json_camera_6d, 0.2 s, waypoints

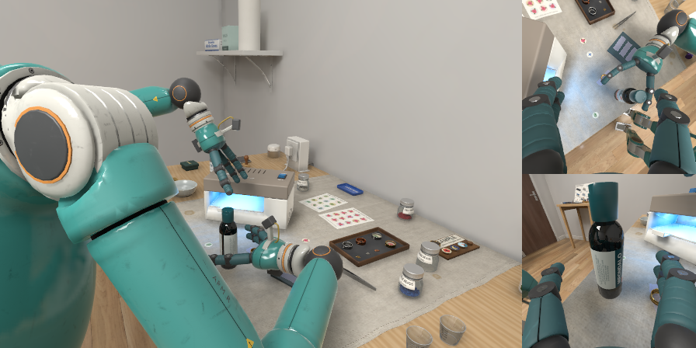R -69 164 758, -80 -4 60, 59 -26 76, 126, tips 0 -75 146, 12 74 147, -12 74 147. L -64 18 785, 48 87 11, -11 18 -98, 126, tips 0 76 145, 12 -74 147, -12 -74 147. Base. Camera 1226, 1 -94 -33
{"right": {"position": [-0.069, 0.164, 0.758], "rotation": [-0.125, -0.965, -0.229, 0.591, -0.258, 0.764], "gripper": 0.126, "thumb": [0.000, -0.075, 0.146], "index": [0.012, 0.074, 0.147], "middle": [-0.012, 0.074, 0.147]}, "left": {"position": [-0.064, 0.018, 0.785], "rotation": [0.873, -0.452, -0.183, -0.109, 0.184, -0.977], "gripper": 0.126, "thumb": [0.000, 0.076, 0.145], "index": [0.012, -0.074, 0.147], "middle": [-0.012, -0.074, 0.147]}, "base": [0.000, 0.000, 0.000]}

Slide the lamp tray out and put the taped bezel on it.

{"right": {"position": [-0.069, 0.164, 0.758], "rotation": [-0.125, -0.966, -0.228, 0.591, -0.257, 0.764], "gripper": 0.126, "thumb": [0.000, -0.076, 0.146], "index": [0.012, 0.073, 0.147], "middle": [-0.012, 0.074, 0.146]}, "left": {"position": [-0.064, 0.019, 0.785], "rotation": [0.873, -0.452, -0.183, -0.109, 0.184, -0.977], "gripper": 0.126, "thumb": [0.000, 0.075, 0.145], "index": [0.012, -0.074, 0.147], "middle": [-0.012, -0.074, 0.147]}, "base": [0.000, 0.000, 0.000]}
